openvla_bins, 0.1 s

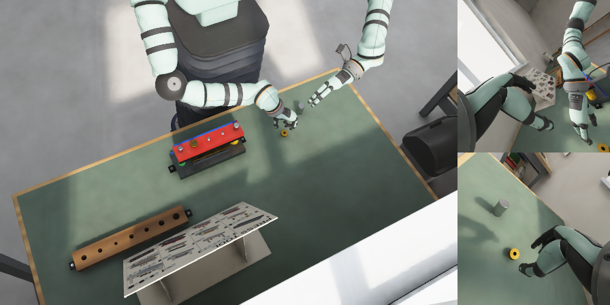R 195 -89 1353, -6 52 85, 99 11 0, 24, tips 13 14 104, 13 65 105, 6 36 62. L 273 -167 1188, -51 58 64, 53 -38 76, 69, tips 13 2 105, 20 -80 105, 5 -81 105. Base. Camera 1229, 4 -45 -89

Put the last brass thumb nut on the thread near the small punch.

130 130 135 132 124 120 75 128 128 128 128 128 128 128 128 128 128 128 128 128 128 128 219 128 128 128 128 128 128 128 128 128 128 128 128
